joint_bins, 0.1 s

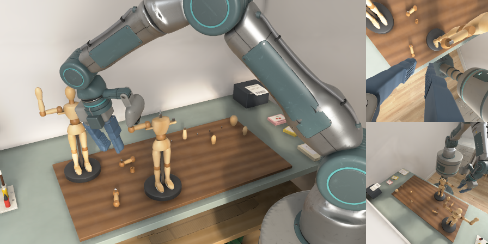R joints -53 39 87 -13 65 -89, 414 430 240, 6 -26 -96, -52 -83 19, 26. Torso joints 269. Camera -488 465 844, 83 -20 -51, -23 -97 0

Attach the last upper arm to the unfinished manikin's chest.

124 136 132 116 116 128 73 128
